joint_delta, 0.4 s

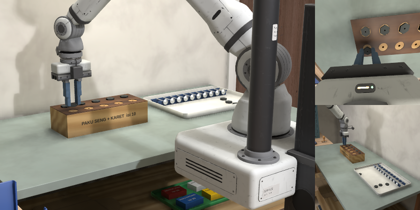R joints -26 40 91 0 48 26, 590 255 103, 0 0 -100, 0 -100 0, 22. Torso joints 574. Base. Camera -813 948 506, 78 -56 -26, -58 -81 0

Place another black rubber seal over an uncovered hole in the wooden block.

R500514502500484500494 B500500500
